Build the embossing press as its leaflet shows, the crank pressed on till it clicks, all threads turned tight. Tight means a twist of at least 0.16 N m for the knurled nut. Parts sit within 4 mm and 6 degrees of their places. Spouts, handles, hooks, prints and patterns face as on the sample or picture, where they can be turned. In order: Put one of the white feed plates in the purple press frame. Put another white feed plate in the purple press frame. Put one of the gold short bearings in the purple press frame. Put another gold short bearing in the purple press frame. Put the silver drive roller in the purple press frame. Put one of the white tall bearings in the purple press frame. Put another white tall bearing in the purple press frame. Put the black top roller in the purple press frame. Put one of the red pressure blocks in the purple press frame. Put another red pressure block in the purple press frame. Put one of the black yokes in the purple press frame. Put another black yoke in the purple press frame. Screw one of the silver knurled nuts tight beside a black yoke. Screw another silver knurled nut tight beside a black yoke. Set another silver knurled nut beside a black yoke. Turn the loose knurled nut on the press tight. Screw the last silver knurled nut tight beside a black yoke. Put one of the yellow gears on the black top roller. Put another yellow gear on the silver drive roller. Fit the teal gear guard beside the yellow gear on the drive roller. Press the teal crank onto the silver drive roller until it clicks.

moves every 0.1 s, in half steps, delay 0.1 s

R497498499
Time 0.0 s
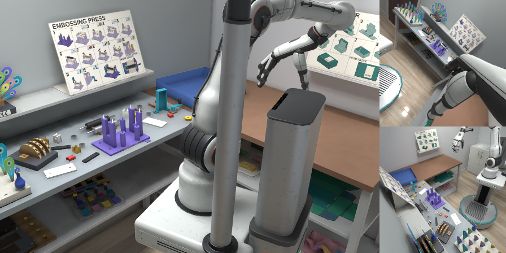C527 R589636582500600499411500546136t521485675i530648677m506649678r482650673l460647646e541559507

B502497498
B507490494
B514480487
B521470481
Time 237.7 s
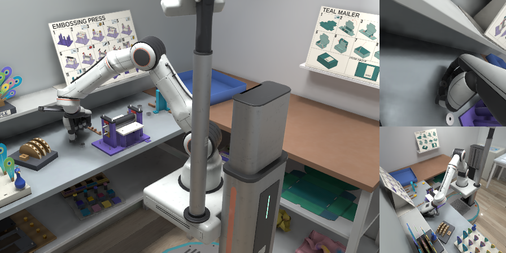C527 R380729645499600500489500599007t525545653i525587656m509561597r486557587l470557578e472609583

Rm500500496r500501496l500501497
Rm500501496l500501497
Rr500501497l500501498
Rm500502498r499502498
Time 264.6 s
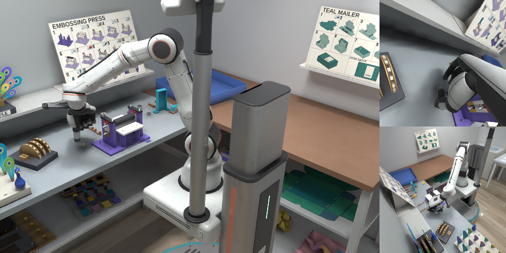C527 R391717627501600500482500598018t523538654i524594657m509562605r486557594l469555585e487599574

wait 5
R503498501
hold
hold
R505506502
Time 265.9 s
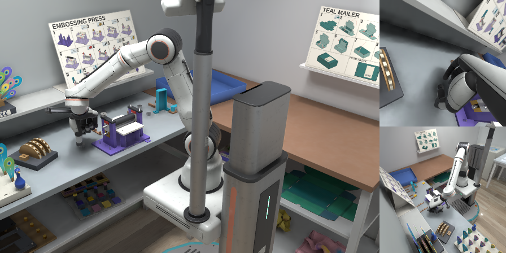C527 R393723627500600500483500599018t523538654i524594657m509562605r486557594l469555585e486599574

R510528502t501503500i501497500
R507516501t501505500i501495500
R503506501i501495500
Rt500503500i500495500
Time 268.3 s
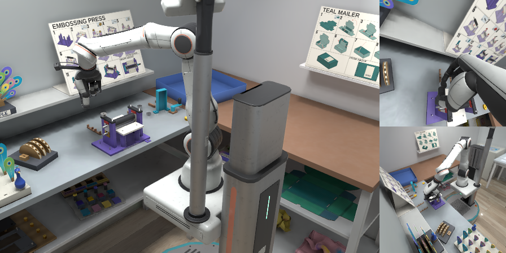C527 R402683633505599489465513593009t525544654i525585657m509564589r486560580l469559572e506594571

R591498560502488505500
R593498559504488505500
R592502562506488504500
R591506560508488503500
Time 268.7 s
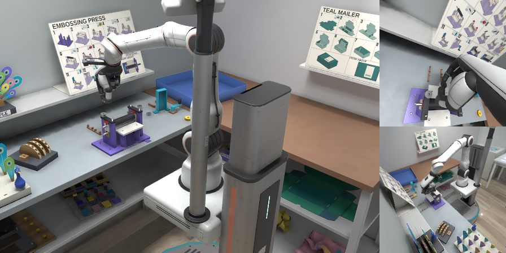C527 R421683646503600491456510589009t525544654i525585657m509564589r486560580l469559572e518592566

R587512557510488502500
R584518554512490503500
R565524541510492502500
R545526528507494501500
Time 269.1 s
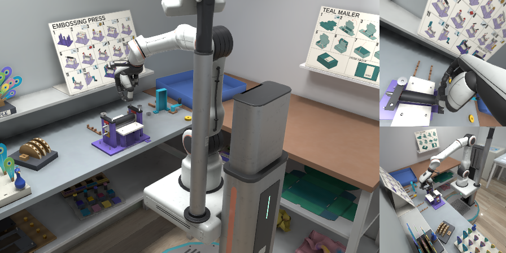C527 R439686659500600497448502586009t525544654i525585657m509564589r486560580l469559572e525593560

R524522515
R509514505
Rt500507498i501493496m500500499r499501499
R500502500502500499500t500504499i501495497l500501499
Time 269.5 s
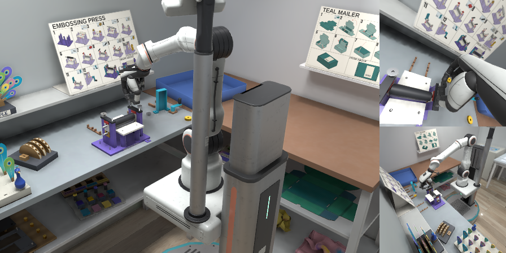C527 R443691662500600499446501584009t525544654i525585657m509564589r486561580l469559572e525593559

Rt500503500i501496498
Rm500500501l500500501
Rr500500501
Rt501504498l501499501
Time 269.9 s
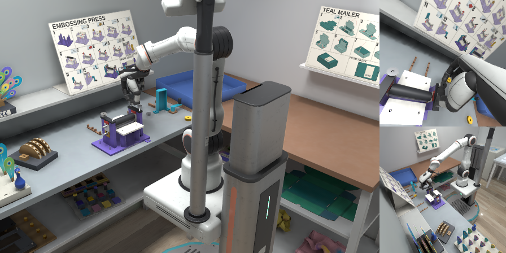C527 R443691662500600500446500584010t524543655i525585657m509564589r485561579l468560572e525593559

hold
hold
R500500500
hold
hold
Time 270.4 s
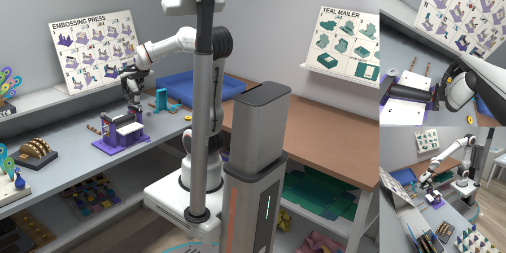C527 R443691662500600500446500584010t525543654i525585657m509564590r485561580l469559573e525593559

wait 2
R499500498502500499500
R499502498
R499502498502500499500
R500504500
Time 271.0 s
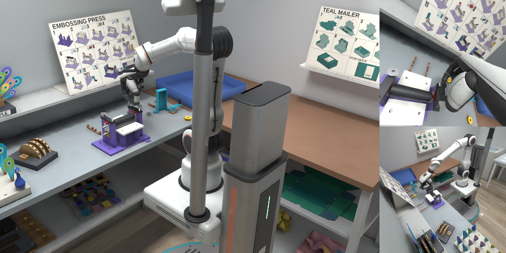C527 R443691662500600501446499584010t525543654i525585657m509564590r485561580l469559573e525593559

R500508500
R502512499
R502512499
R502510499
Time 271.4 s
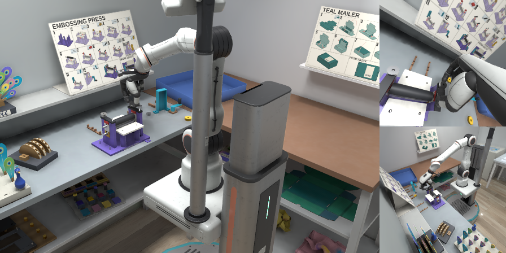C527 R443693662501600501446499584010t525543654i525585657m509564590r485561580l469559573e524593560

R500506500
hold
Rt500505499
Ri501495498r500500499
Rt501507498i501494497
R502502499499510498500t501508498i501493497
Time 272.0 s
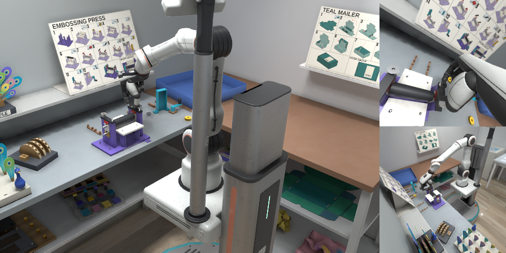C527 R443694662500600501446499584010t524544654i526585656m509564590r486561580l469559573e524593560

R502502499497528499500t501509497i501492497l500500499
R502502499498538501500
R502502499500544500500m500500499r500501499
R502502499500552500500t502508497
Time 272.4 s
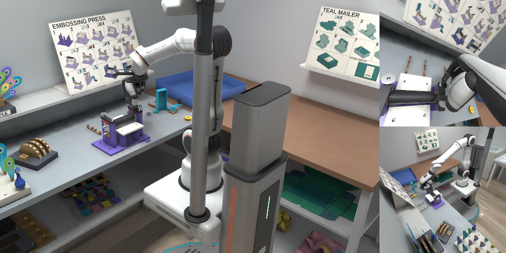C527 R443695662500600500465500594009t524545654i525585656m509564590r486561580l468559572e524593561

R502502499500556500500
R502502499501556497500
R502502499501556497500
R501502497499558498500
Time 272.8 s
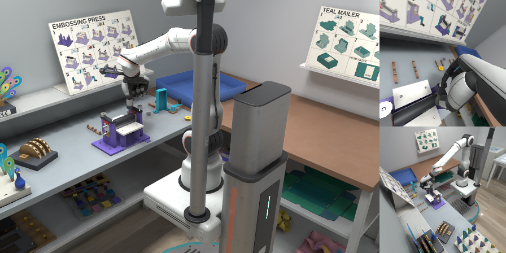C527 R443695661500600500504500600009t524545654i525585656m509564589r486561579l468559572e521592565

R501502497499546498500t501504499i501496499
Rt499500500i500499500
R501502497499506498500t500499500i500501500
Rt500498500i500501500
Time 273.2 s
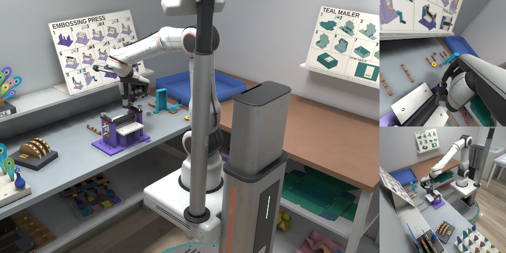C527 R443694661500600500530500595010t524544654i525586657m509564589r486561579l468559572e515593569

Ri500501500
hold
R503500497t500501500i500500499
R500500491
R505500482
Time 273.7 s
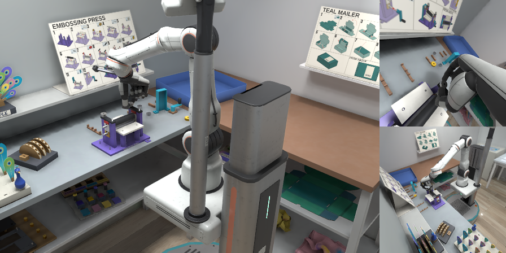C527 R443695661500600500531500595012t524543654i525588657m509564589r486561579l468559572e514593570

R517498470
R527500486i500495499
R524500524i501492498
R508500538i501494498
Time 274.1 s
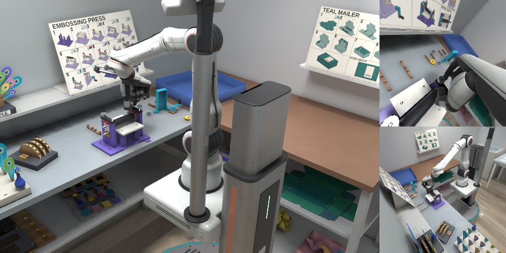C527 R446695658500600500531500595013t524544654i524591657m509564589r486561579l468559572e517592567

R483500516i500501500m500499505r500498503l501498503
R468498506i499503501m500498506r500498505l501498505
R467500519t503503500r500498503l501498503
R474500512t503504499r500500502l500500502
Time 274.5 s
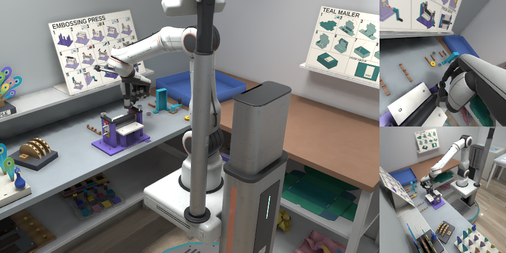C527 R444695662500600500530500595013t522541655i525588656m509563593r486559582l469557575e514593570

R478498475i500501500r500500501
R493498459t501504499
R520498482t499500500m500500504r500500503l501500502
R535500495m500500505r500498504l501500502
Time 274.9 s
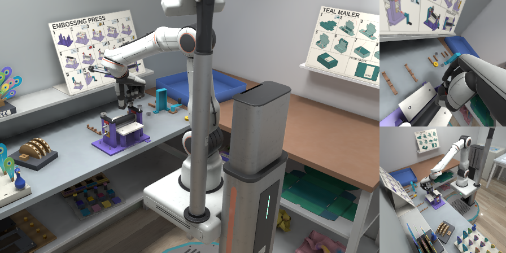C527 R439695659501600500530499595010t525545654i525591657m509562595r486559584l468557577e512593571

R539500480i500497499r500500503l501500502
R532498488i500496499r500499502l501499502
R527500525
R509500540i500495498
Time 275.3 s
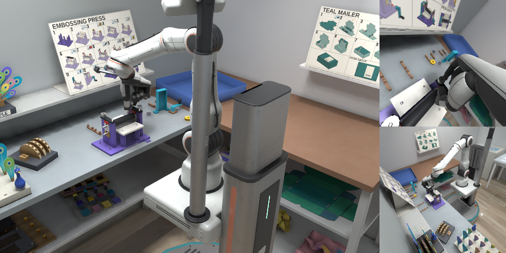C527 R446695658500600500530500595011t524544654i524592657m509562599r486558588l469556579e518592567

R483500516i500500499m500500503r500500502l500500502
R467498504i500501500
R467500519t504503500
R473500512
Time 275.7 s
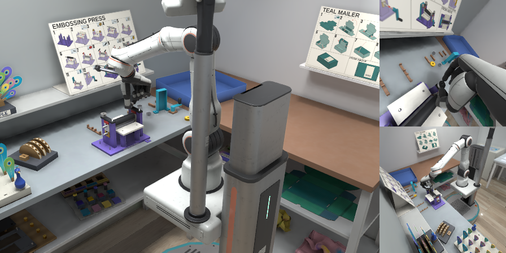C527 R444695662500600500530500595013t522541655i525589656m509562602r486558591l469556581e514593570

R478498475t503505499
R493498459t501504499
R516498482t499500500m500500502r500499501l501500501
R527500506r500499502l501500502
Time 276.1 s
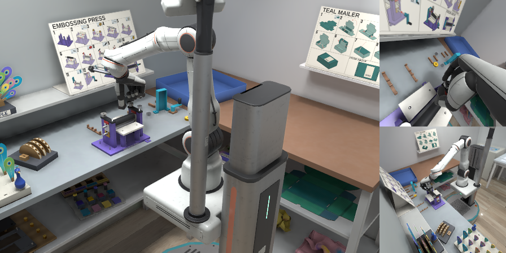C527 R439695659501600500531499595010t526545654i525591657m509562602r486558591l469556582e512593571

R526500508
R513498505i500498500
R505498502500500500500i500498500
hold
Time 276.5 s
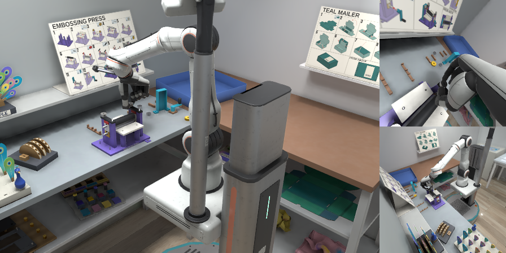C527 R443695661500600500531500595011t524544655i525590657m509562604r486557593l470556584e514593570

hold
R501498497
R502496490
R512498479
R524500476i500498499
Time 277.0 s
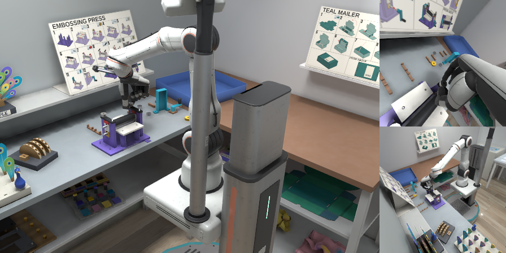C527 R443695660500600500530500595011t524544655i525591657m509562604r486557593l470556584e515593569

R527500506i500496498
R520498539
R497500532500498500500i500499499
R474500505m500500501
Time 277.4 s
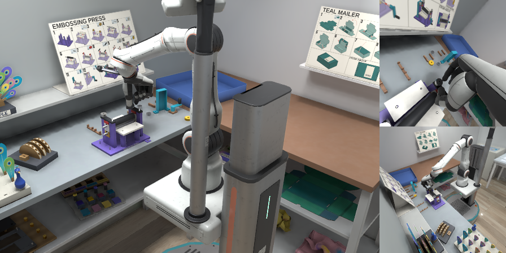C527 R447695662500600500530500595011t524544655i525589656m509562604r486557593l470556584e517592568

R465498509
R468500521t504504499
R476498495
R483498462t503508498i500500501
